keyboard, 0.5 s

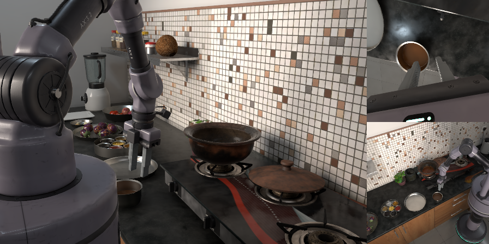R -136 428 1033, -12 99 8, 77 15 -62, 40. Camera 559, 0 26 97, 100 0 0

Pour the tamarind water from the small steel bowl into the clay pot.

> a3 f5 w4
